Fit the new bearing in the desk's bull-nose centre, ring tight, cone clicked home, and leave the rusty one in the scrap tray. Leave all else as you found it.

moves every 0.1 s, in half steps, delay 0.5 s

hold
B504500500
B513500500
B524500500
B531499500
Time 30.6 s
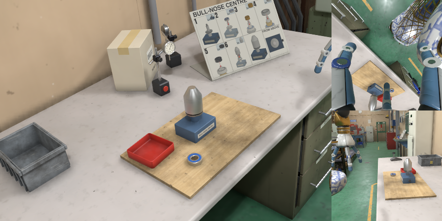C532 R617627486501600500459500409142t500418647i571541647m429541647e640532414

B532499499
B528500499
B518500500
hold
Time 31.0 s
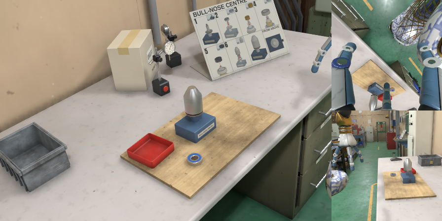C532 R614626487501600500459500409142t500418647i571541647m429541647e638532415

hold
hold
hold
hold
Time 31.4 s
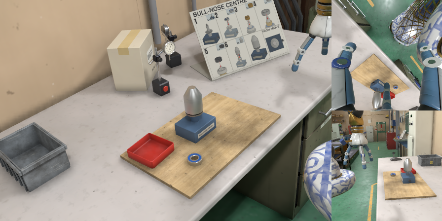C532 R602627493501600500459500409142t500418647i571541647m429541647e626532421

hold
R488500500500504500500t500504500i496498500m504498500
R470500502500508502500t500510500i492495500m508495500
R444502504500518502500t500512500i490494500m510494500
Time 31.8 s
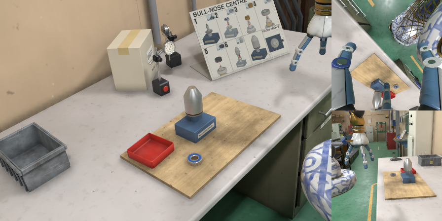C532 R601627493501600500459500409142t500418647i571541647m429541647e624532422

R422502506500528500500t500510500i491495500m509495500
R406504506500536500500t500507500i491495500m509495500
R398506506500542502500t500505500i491495500m509495500
R394504506500548502500t500505500i491495500m509495500
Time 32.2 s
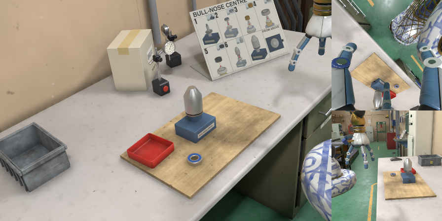C532 R599627493501600500457500410142t500421647i568539647m432539647e624532422

R394504506500550502500t500506500i491495500m509495500
R396506506500552502500t500507500i491495500m509495500
R394506508500554502500t500508500i497498500m503498500
R394506508500556502500t500508500i496498500m504498500
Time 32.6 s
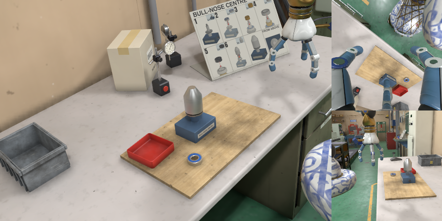C532 R582627494501600500438500422115t500434647i556532647m444532647e614532426

R394506506500556502500t500505500i500500499m500500499
R394506506500554502500t500506500i485491498m515491498
R394506508500552502500t500498500i499499500m501499500
R394508508502548502500t500502499e420540506
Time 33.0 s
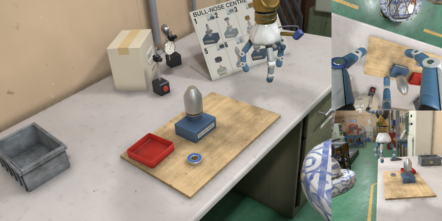C532 R559629496501600500413501451094t500441647i546526647m454526647e599533431

R396508508502544502500e422546506
R402510506500540502500t500503500e430548510
R414512506500532504500
R438510504500522504500
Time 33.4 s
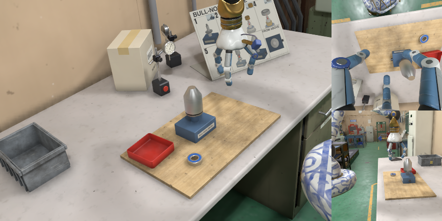C532 R535630498501600499400501491077t500449647i539522646m462522646e582539435

R464508504500512502500
R484504504
hold
R500500500
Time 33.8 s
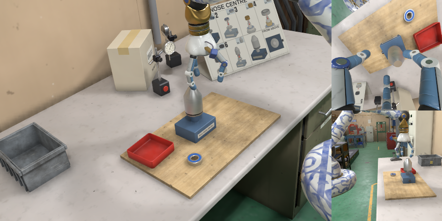C532 R513632499501600500403501523083t500450646i543525647m457525647e564549437

hold
Rt500503500i498499500m502499500
R502508504t500504499i495497499m505497499
R504520508t500518497i477487495m523487495
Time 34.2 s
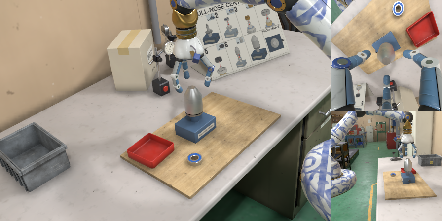C532 R506634500501600500405501530083t500451647i543525647m457525647e558555439

R502540506502502500500t500503500i497499500m503499500
R500556502t500498501i503502501m497502501
R500560500
R502554502
R500540500
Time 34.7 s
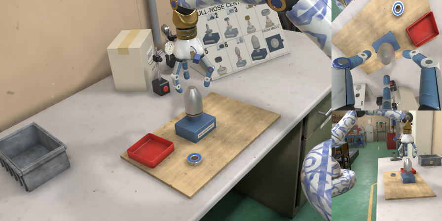C532 R506635500500600500405500530079t500453647i541524647m459524647e558555439

R500526498
R500514500
hold
R500498500
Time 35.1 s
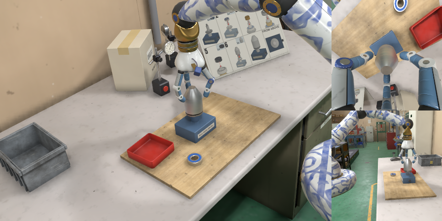C532 R507646501500600500405500531071t500456647i537522647m463522647e556557440

hold
hold
hold
Rt500505500i496497500m504497500
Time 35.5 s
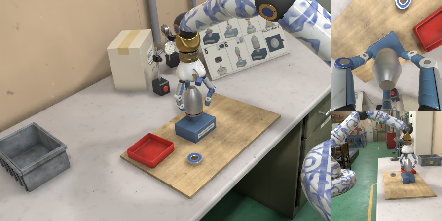C532 R507652501500600501405500531073t500456647i538522647m462522647e554559441

hold
Rt500505500i496497500m504497500
Rt500506500i495498500m505498500
Rt500506500i495498500m505498500
Rt500506500i495498500m505498500
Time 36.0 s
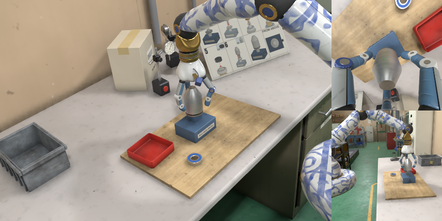C532 R507652501500600501405500531073t500456647i538522647m462522647e554559441

Rt500501500i496497500m504497500
Rt500508497i491494497m509494497
Rt500524490i472483486m528483486
Rt500538481i457475471m543475471
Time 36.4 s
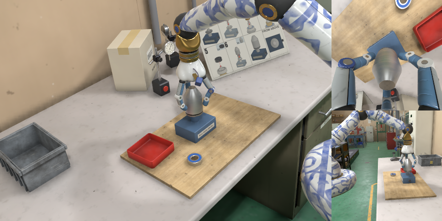C532 R507652501500600501405500531060t500463647i533519647m467519647e554559441

Rt500541477i454473465m546473465
Rt500540478
R500494500i455473466m545474466
R500488500
R500482500
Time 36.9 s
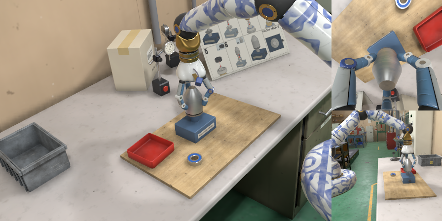C532 R507653501500600501405500531052t500467646i529517646m470517646e554559441

R500476500
R500470498
R500476500
R502476500
R502482500
hold
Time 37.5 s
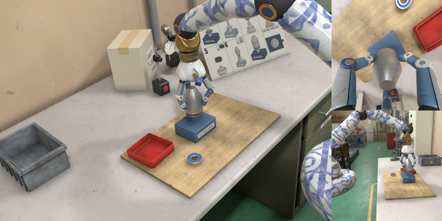C532 R507652501500600500405500531051t500467646i529518646m471517646e554559441

hold
hold
R502482500
R502468500
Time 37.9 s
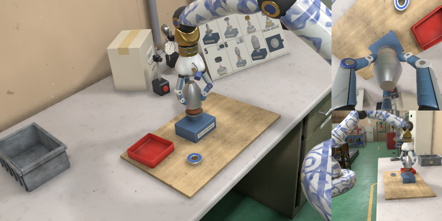C532 R507647501500600501405500531051t500468646i529518646m471518646e556557440

R502450500498504502500
R506438500498510500500e510488490
R524446502500526500500
R546464506500544500500
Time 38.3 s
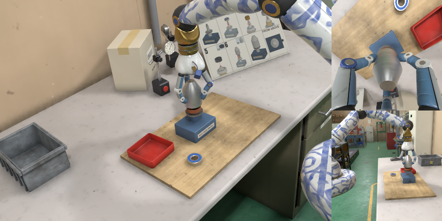C532 R507647501500600501405500531051t500468646i529518646m471518646e556557441

R570494512498566500500
R584520514498584500500
R584536512500592498500
R578540510500594498500
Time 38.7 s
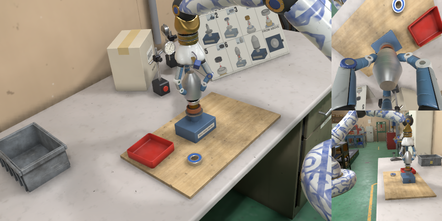C532 R507637501500600500406500534051t500468646i529518646m471518646e558555439

R574542512498596500500e492504490
R570544512498596500500
R566546510500594498500
R568548510500594498500
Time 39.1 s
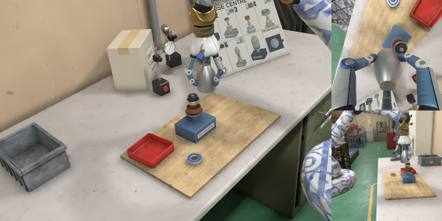C532 R521636503499600500433500574051t500468646i529518646m471518646e563550437

R570552510500594498500
R570556510500592500500e472530514
R566560510500586500500e470534522
R560560510500576498500
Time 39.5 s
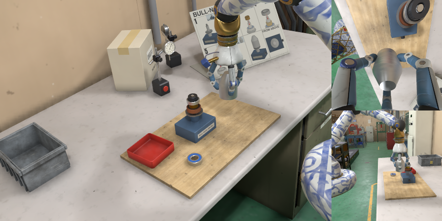C532 R537647506499600500499500600051t500468646i529518646m471518646e562551435

R544550508500552498500
R524536502500530500500
R510524500500512500500
R504516500
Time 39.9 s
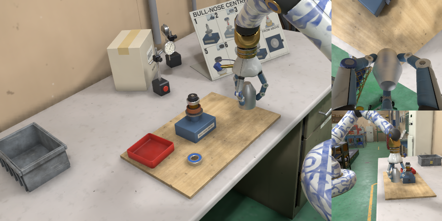C532 R552660508499600500565501576051t500468646i529518646m471518646e557555437

R500506500
R500500498500500500500
hold
hold
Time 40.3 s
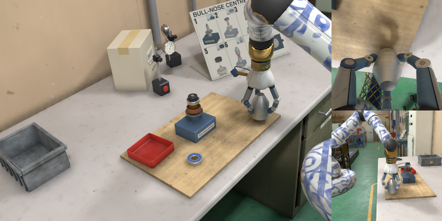C532 R562672509500600500591501542051t500468646i529518646m471518646e552562443

R500504500t500521492i473484488m526484488
Rt500499500i499500500m501500500
Ri501500500m499500500
R500502500t500499500i501501500m499501500
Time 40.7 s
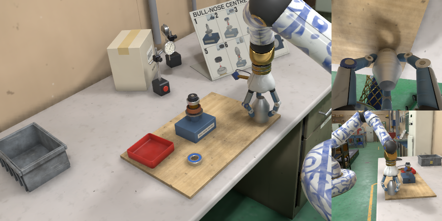C532 R562674509500600500591500540051t500468646i529518646m471518646e552563444

R500490500t500499500i501501500m499501500
R500472500t500498500i501501500m499501500
R500452500t500492500i507503500m493504500
R500438500t500492500i507503500
R500432498500502500500m494502500
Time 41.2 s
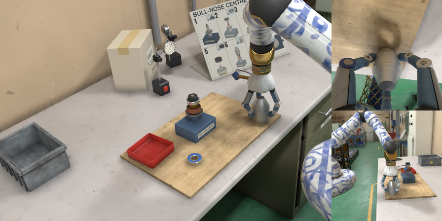C532 R562674509500600500591500541056t500465646i531519646m469519646e552563444

R494434498500508500500i502501500e510482468
R466436494500522500500t500499501
R436440490498540498500m500500501
R416450486498556498500
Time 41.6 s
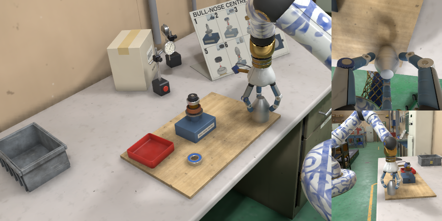C532 R562666509500600500591500541065t500460646i535521646m466521646e554560442

R402458486498566500500
R396466484498570500500
R394472484498574500500
R392478482498574502500
